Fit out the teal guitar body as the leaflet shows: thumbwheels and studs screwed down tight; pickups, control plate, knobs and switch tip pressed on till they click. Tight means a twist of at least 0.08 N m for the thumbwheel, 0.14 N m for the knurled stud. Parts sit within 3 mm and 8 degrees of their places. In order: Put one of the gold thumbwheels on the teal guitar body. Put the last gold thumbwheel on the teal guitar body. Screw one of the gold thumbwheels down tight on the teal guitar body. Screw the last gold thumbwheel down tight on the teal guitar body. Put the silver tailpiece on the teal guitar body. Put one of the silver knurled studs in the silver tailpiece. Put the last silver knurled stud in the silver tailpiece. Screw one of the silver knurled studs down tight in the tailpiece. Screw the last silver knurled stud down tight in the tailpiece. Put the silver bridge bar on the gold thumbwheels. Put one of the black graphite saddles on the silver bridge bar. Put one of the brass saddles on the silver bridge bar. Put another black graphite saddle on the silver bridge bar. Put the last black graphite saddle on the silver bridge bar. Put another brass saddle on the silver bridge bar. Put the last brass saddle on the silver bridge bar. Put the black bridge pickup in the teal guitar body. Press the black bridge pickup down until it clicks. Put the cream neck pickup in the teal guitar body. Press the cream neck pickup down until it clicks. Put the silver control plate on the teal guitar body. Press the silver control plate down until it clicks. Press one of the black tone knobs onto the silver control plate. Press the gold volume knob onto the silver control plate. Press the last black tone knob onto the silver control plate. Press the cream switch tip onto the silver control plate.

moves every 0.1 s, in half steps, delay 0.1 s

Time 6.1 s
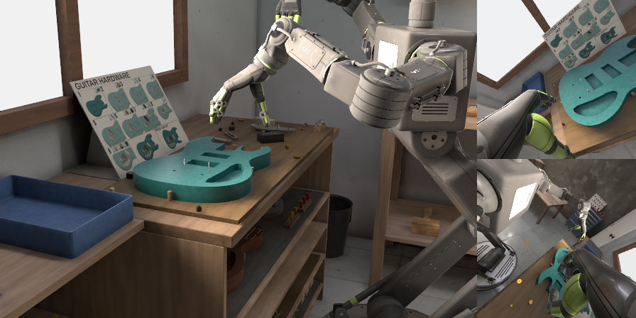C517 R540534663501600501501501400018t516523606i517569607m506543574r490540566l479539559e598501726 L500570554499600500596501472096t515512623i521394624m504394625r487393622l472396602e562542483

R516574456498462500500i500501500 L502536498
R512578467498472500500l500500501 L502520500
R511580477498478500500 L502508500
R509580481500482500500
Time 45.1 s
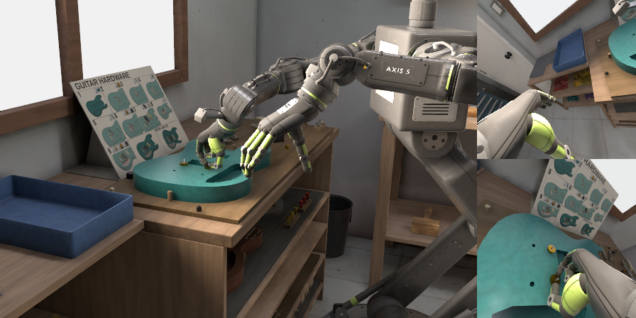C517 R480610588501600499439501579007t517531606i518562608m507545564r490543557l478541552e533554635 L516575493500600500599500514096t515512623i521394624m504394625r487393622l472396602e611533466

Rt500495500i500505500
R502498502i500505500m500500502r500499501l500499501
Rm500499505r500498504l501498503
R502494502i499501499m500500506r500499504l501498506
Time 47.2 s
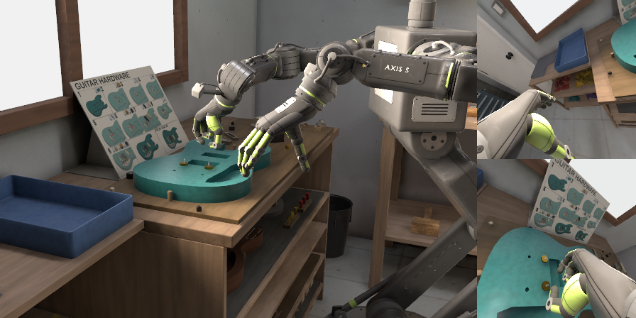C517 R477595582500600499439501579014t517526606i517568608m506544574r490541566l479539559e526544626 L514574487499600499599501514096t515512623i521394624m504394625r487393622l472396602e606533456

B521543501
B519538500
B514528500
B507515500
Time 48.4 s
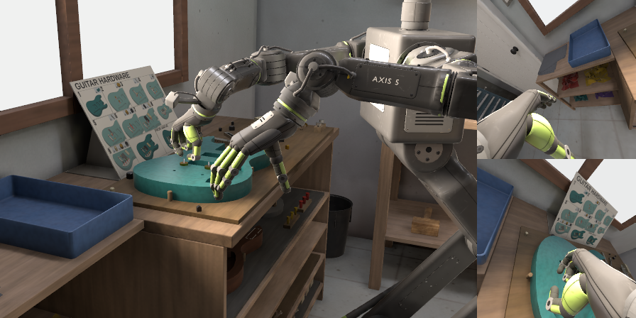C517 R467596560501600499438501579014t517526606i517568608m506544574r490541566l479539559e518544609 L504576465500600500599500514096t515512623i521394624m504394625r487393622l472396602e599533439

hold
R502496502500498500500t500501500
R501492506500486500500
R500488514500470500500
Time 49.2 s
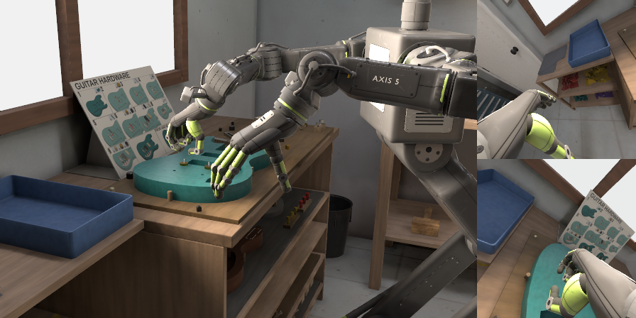C517 R466593565501600500412501547014t517527606i517568608m506544574r490541566l479539559e516542629 L504575466499600500599501514096t515512623i521394624m504394625r487393622l472396602e599533439

R498494534500422500500e508496596
R496496534500422502500e514498593
R496498534498422500500e519500587
R498496534498420500500e522500580
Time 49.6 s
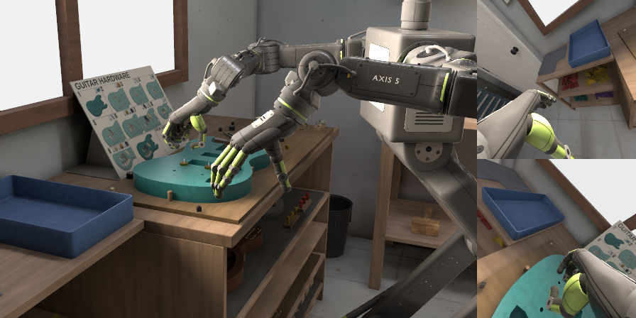C517 R465593572501600500400501491014t517527606i517568608m506544574r490541566l479539559e518541649 L504575466499600500599501514096t515512623i521394624m504394625r487393622l472396602e599533439

R498496534498420500500e522504565
R495496536498422500500e520504551
R495500536498424500500
R496500534498424500500
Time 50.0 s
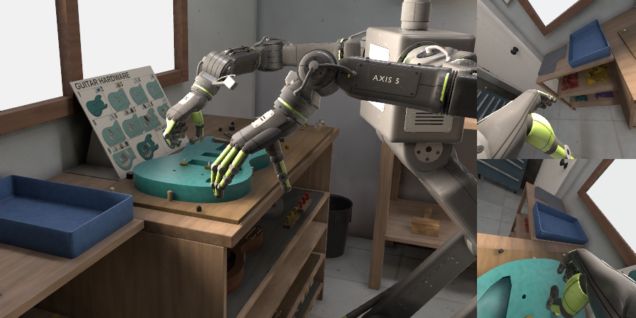C517 R465592579501600500422501437014t517527606i517568608m506544574r490541566l479539559e523542661 L504575466499600500599501514096t515512623i521394624m504394625r487393622l472396602e599533439

R496502534500426500500
R496502532500426500500
R498504532500422500500
R496506534498420500500
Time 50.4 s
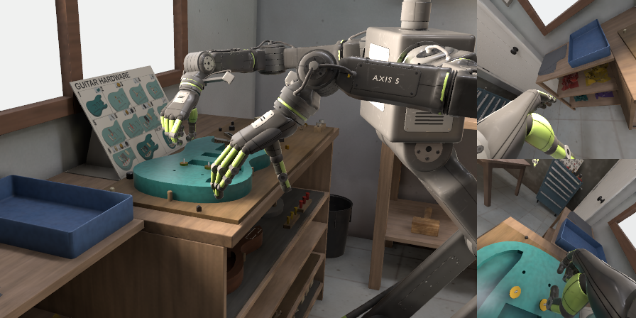C517 R463593586501600500467501406014t517527606i517568608m506544574r490541566l479539559e523546660 L504575466499600500599501514096t515512623i521394624m504394625r487393622l472396602e599533439

R495514536500420500500
R498522534500422502500
R501534522500444502500
R502544512500472500500
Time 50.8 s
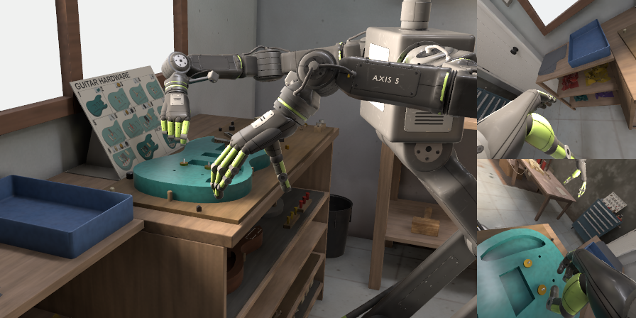C517 R462597593501600499522499402014t517527606i517568608m506544574r490541566l479539559e519549648 L504575466499600500599501514096t515512623i521394624m504394625r487393622l472396602e599533439

R501540508502490500500
R501526504
R502512500
hold
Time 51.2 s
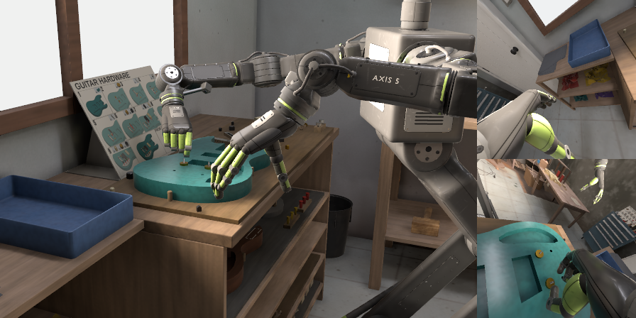C517 R462605594501600500530500404014t517527606i517568608m506544574r490541566l479539559e519551645 L504575466499600500599501514096t515512623i521394624m504394625r487393622l472396602e599533439

R502498502
hold
hold
R500508502
R500520502
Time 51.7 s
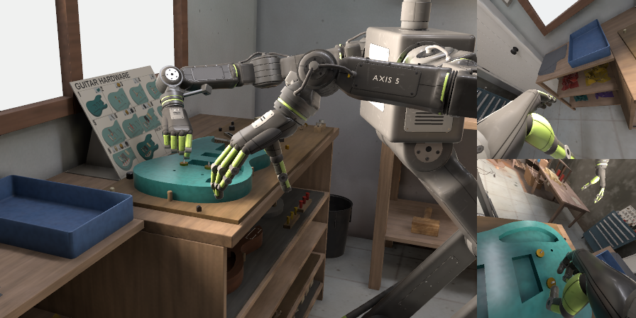C517 R462605594501600500529500404014t517527606i517568608m506544574r490541566l479539559e519552644 L504575466499600500599501514096t515512623i521394624m504394625r487393622l472396602e599533439

R502524500
R502520500
R502514502
R502508502
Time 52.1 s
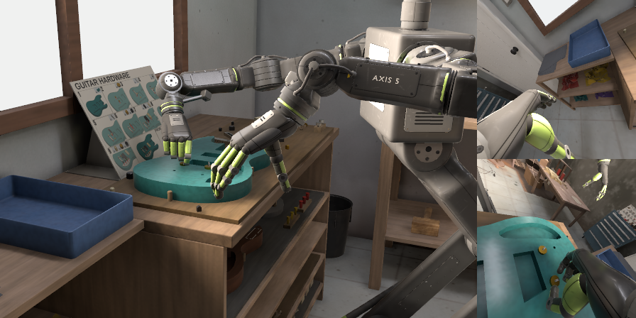C517 R462610594501600500529500404014t517527606i517568608m506544574r490541566l479539559e519554643 L504575466499600500599501514096t515512623i521394624m504394625r487393622l472396602e599533439

hold
hold
hold
Rt500504500i500495500
hold
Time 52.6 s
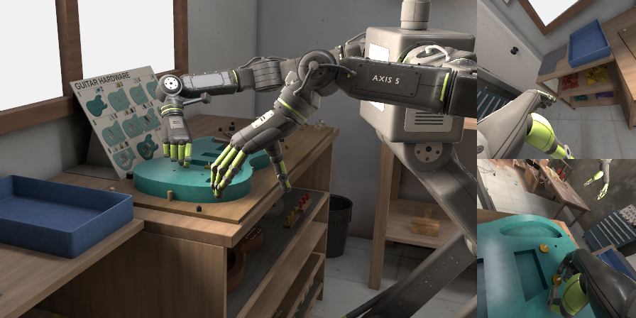C517 R462611594501600500530500404013t517528606i517567608m506544574r490541566l479539559e519554643 L504575466499600500599501514096t515512623i521394624m504394625r487393622l472396602e599533439

hold
Rt500498500i501495500
Ri500499500
Rt500501499i500497499m500500499
Rt501506498i501495497m501500497r500500497l501500498
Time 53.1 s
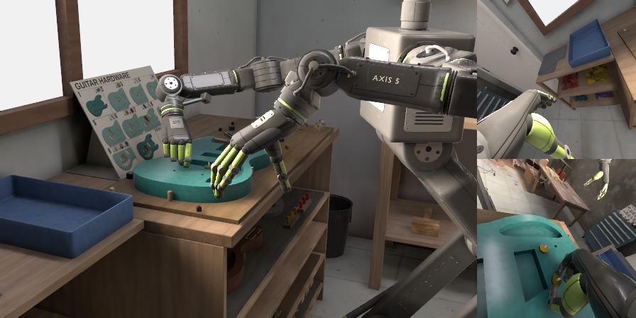C517 R462611594501600500529500404010t517529606i518563608m506543574r490541566l479539559e519554643 L504575466499600500599501514096t515512623i521394624m504394625r487393622l472396602e599533439

Rt501505498i501496497
R502498502500508500500t501505499i501495498m500500497r500500497l501500497e501496510
R502498502500530500500m500500497r500500497l501500497e510500544
R502498502500554500500t500504499m500500497
R501498504500574500500t500505498i501495498m500500497r500500497l500500498
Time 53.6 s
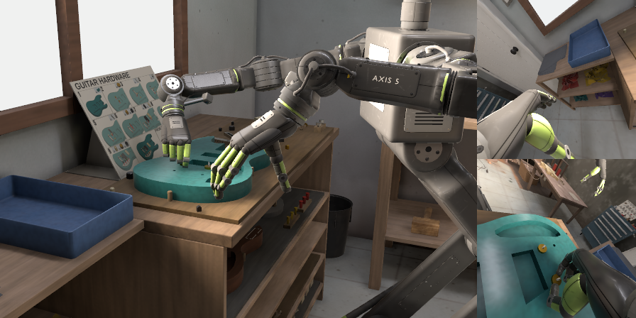C517 R462611594501600501515501401007t518530606i518562607m506544570r490541562l479539556e521554651 L504576466499600500599501514096t515512623i521394624m504394625r487393622l472396602e599533439

R501498504498586500500t500506498i501494498m500500497r500501497l500500498
R502500502498586502500t500506497i501493497m500500497l500500498e527488568
R502498502498578502500t501507497i501492497m500500497r500501497l500501498
R502498502498574500500i501491496m500500497l500501498
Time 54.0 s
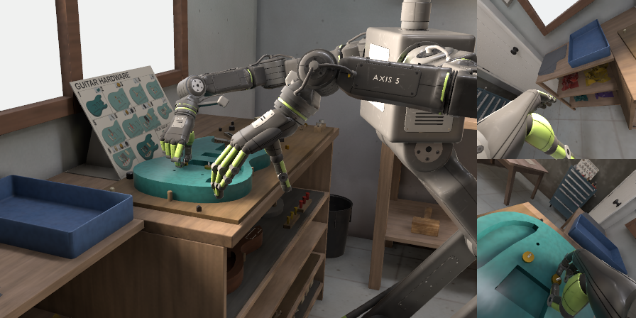C517 R462611594501600500456501410006t517531606i518561608m506544566r490541559l479539553e527552666 L504575466499600500599501514096t515512623i521394624m504394625r487393622l472396602e599533439

R502498502498574500500t501507497m500501498r500501498e508492517
R502498502500574500500m500501498l500501499
R502498502500574500500m500501499r500501499
R502500502500578500500
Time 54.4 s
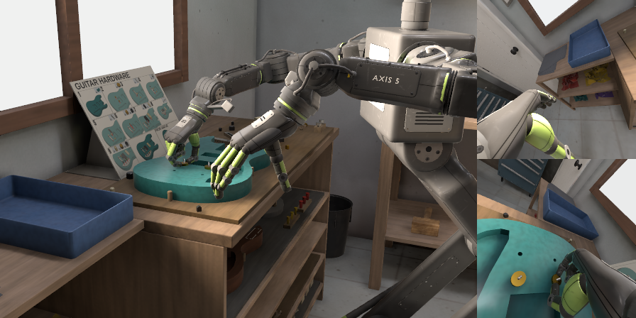C517 R462611594501600500416501446007t517531606i518561608m506545563r490542557l478541552e528552668 L504575466499600500599501514096t515512623i521394624m504394625r487393622l472396602e599533439

R502500502500592500500
R500500502500604498500
R499500504500612500500e470516423
R501500504502618500500
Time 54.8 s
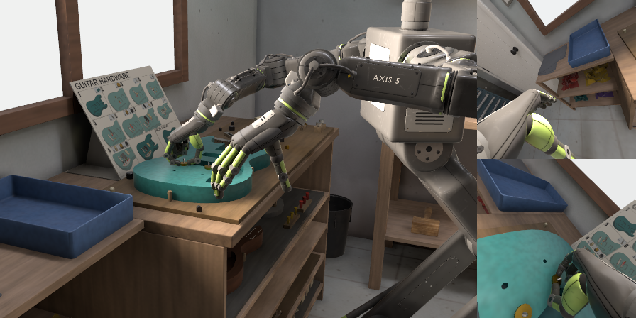C517 R463611594501600499401501511007t517531606i518561608m506545563r490543556l478541551e524555657 L504575466499600500599501514096t515512623i521394624m504394625r487393622l472396602e599533439

R501500504502620498500
R501500504500620498500e479514386
R501500504502620498500
R503500504503614496500e487484383
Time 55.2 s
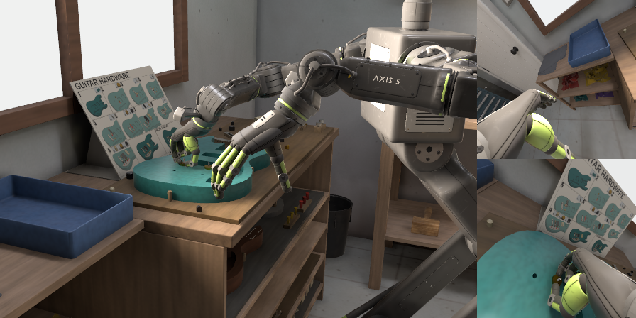C517 R463611594500600498445501583007t516531606i518561608m506545563r490543556l478541551e519559634 L504575465499600500599501514096t515512623i521394624m504394625r487393622l472396602e599533439

R503500504502592498500
R503498504500566498500
R503500504500536498500e502490458
hold
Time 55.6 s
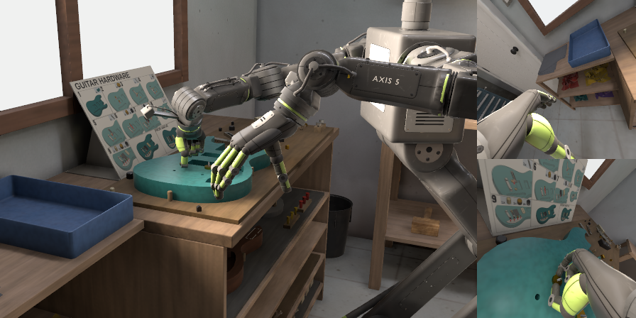C517 R463611594499600500502500600007t516531606i518561608m506545563r490543556l478541551e518555620 L504576465499600500599501514096t515512623i521394624m504394625r487393622l472396602e598533439

Rt503508496l500501499
hold
Rt502505497i501494497
R503500504498498498500t500501499i500498499l500499501
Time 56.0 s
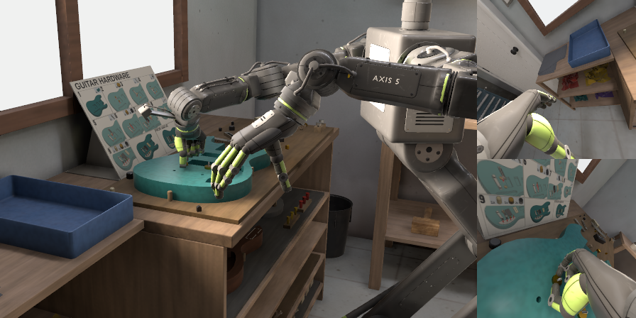C517 R463611594499600500503500600007t517531606i518561608m506545563r490543556l478542551e518555619 L504575466499600500599501514096t515512623i521394624m504394625r487393622l472396602e598533439

R503498504498490498500t500499500i500501500
R501498506501472496500t499496501i499503500
R501500506501450496500t499495500i499504500
R501500506498418498500e499496585
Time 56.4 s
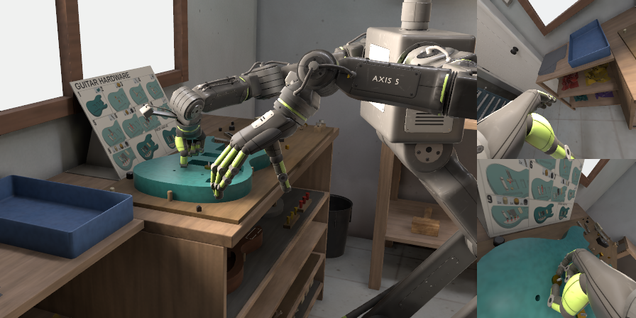C517 R462611594500600500488500599010t516529607i518564608m506545563r490543556l478541551e518556626 L504575466499600500599501514096t515512623i521394624m504394625r487393622l472396602e599533439

R501500504498394498500i500502500
R504498503500386498500
R502498500500384500500e517482603
R500498500498382500500
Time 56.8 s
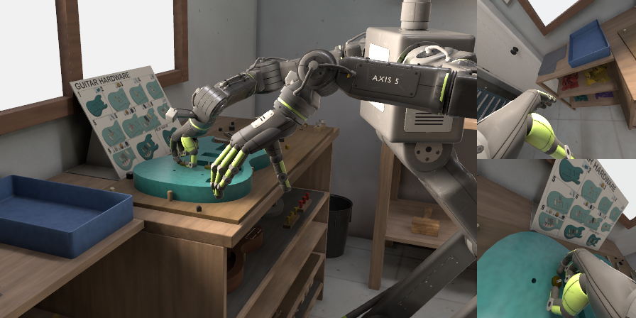C517 R462611595501600500423500563015t515526607i517566608m506545563r490543556l478541551e520553648 L504575466499600500599501514096t515512623i521394624m504394625r487393622l472396602e599533439

R502498500498382498500t501501500i500501500m500500502r500499502l501500501
R502498500500386498500e530478581
R500498500498390500500e522470559
R500498500498406500500
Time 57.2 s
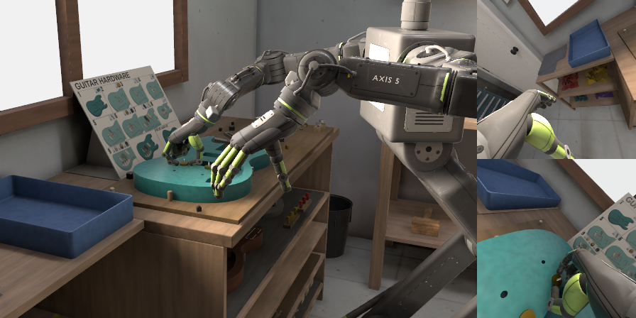C517 R463611594502600501402502483014t516527607i518567608m506545564r490542558l478541552e526548665 L504575466499600500599501514096t515512623i521394624m504394625r487393622l472396602e599533439

R500498502498422500500
R498498500498430500500e505492509
R498496502498432502500
R500496500498432502500
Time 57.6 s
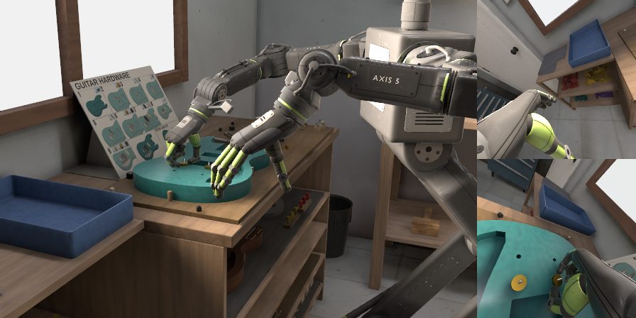C517 R462611594501600500428501431014t516527607i517567608m506545565r490542558l478541552e527546667 L504575466499600500599501514096t515512623i521394624m504394625r487393622l472396602e599533439

R502498500498434500500m500499503r500500502l500500502
R502498500500430500500m500499505r500498503l500500503e490536466
R502498500500418500500t501500500m500499507r500497504l500499503e485552442
R502498500500408500500m500500506r500498504
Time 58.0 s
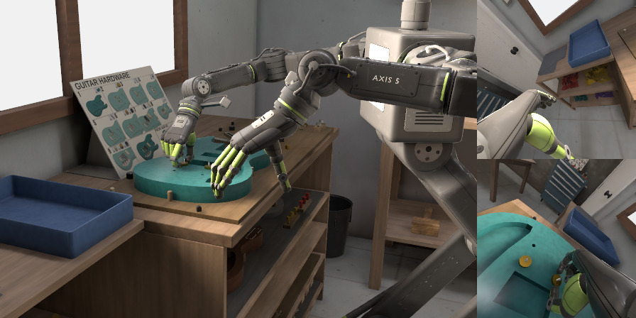C517 R462611594501600501471501404014t516527607i517567608m506544568r490541560l478541555e525554660 L504576466499600500599501514096t515512623i521394624m504394625r487393622l472396602e599533439

R504500501500416500500m500500504r500500502l500500502
R504498499500432500500m500500502r500500502l500500502
R504496501500458500500m500500501r500500502
R502496502500482502500r500500502l500500502
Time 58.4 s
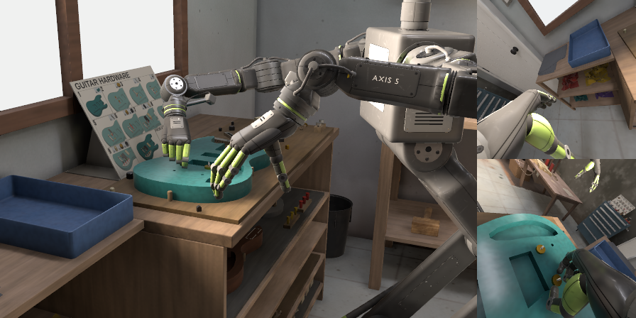C517 R462612593501600500526500403014t517527607i517567608m506544573r490539564l478540557e519554643 L504576466499600500599501514096t515512623i521394624m504394625r487393622l472396602e599533439

Rr500501502l501499502
R502498502
Rt500503500i500497500
Rt500505500i500495500
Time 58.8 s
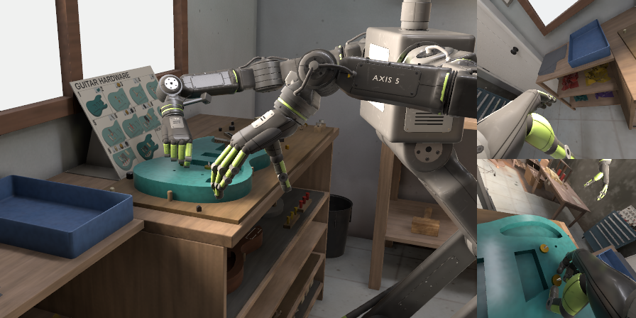C517 R462611594501600500530500405014t517527607i517567608m506544574r490540566l479539559e519554643 L504575466499600500599501514096t515512623i521394624m504394625r487393622l472396602e599533439

Ri500495500
Rt500499500i501495500
Rt500499499i500499499
Rt501503498i501496498m500500499r500500499l500500499
Rt501508497i501494496m500500497r500500497l500500497
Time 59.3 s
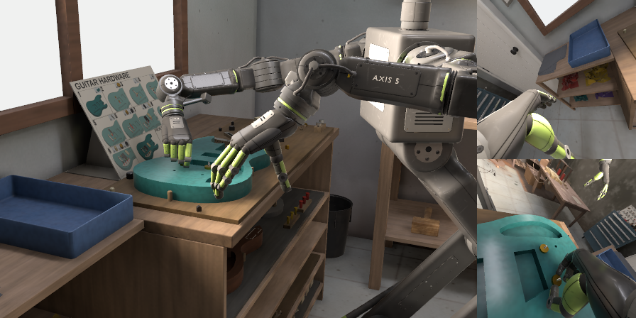C517 R462611594501600500530500405010t517528606i518562608m506544574r490540566l479539559e519554643 L504575466499600500599501514096t515512623i521394624m504394625r487393622l472396602e599533439

Rt501509496i502492496l501500497
Rt500507497i501493497m500500497r500500497
R502498502500518500500t500505498i501495498m500500497r500500497l501501498
R502498502500542500500t500503499i500496499m500500497l500500498
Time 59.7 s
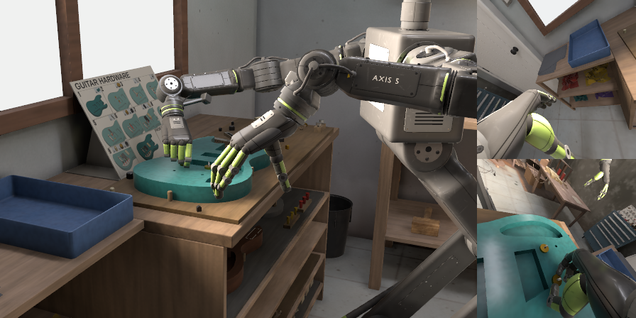C517 R462611594501600500525500403008t518530606i518562607m507544570r491540562l479539556e520555645 L504575466499600500599501514096t515512623i521394624m504394625r487393622l472396602e599533439

R502498502500564500500m500500497r500500497l500500498
R501498504500580500500m500500497r500500497l500500498
R502498502500586500500i501495498m500500497l500501498
R502498502498582500500t500504498i501494497m500500497r499501498l500501498e525488558
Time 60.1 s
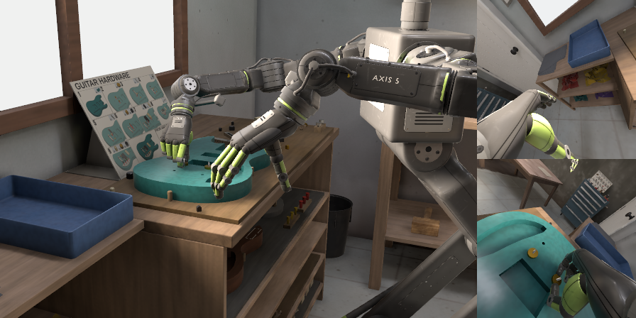C517 R462611594501600501471501404007t518531606i518562608m507544566r491540559l479540553e526557661 L504575466499600500599501514096t515512623i521394624m504394625r487393622l472396602e599533439

R502498502498578500500i501493497
R502498502498576500500t500506497i501492496m500501498r499501499l500501499e511490526
R502498502498576500500t501507497r500501499l500501499
R502498502500576500500i502491496
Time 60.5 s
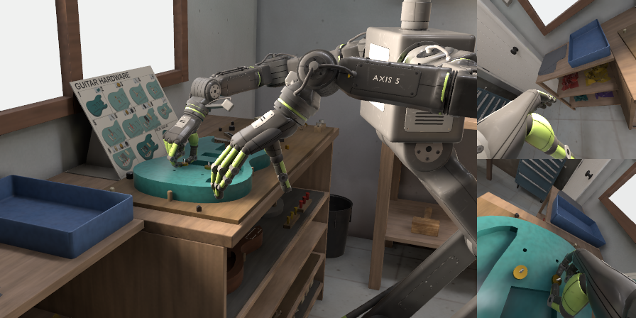C517 R462611594501600500424501435007t517531606i518562608m507545563r490541557l478541552e529554668 L504576466499600500599501514096t515512623i521394624m504394625r487393622l472396602e599533439

R502498502500578500500r500501499l500501499
R502500502500588500500r500501499
R501500504500600500500
R501500504500610500500
